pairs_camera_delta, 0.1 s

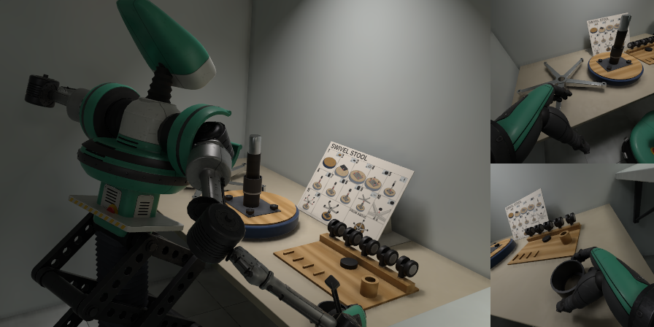R 216 376 1276, -38 27 89, 91 -8 41, 89, tips 15 -5 124, 24 98 125, 6 99 126, -10 40 66, -21 39 59. L -448 -79 2013, 19 97 -14, -86 10 -50, 96, tips 15 12 123, 21 -106 124, 4 -106 125, -12 -107 122, -28 -104 102. Base. Camera 761, 5 -96 -29

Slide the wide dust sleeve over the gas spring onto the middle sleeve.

R: position x=+0 y=+0 z=+0 grip=-19 thumb thumb_x=+0 thumb_y=+11 thumb_z=+0 index index_x=+0 index_y=-12 index_z=+0 middle middle_x=+0 middle_y=-10 middle_z=+0 ring ring_x=+0 ring_y=+0 ring_z=+0 little little_x=+0 little_y=+0 little_z=-1 | L: position x=+0 y=+0 z=+0
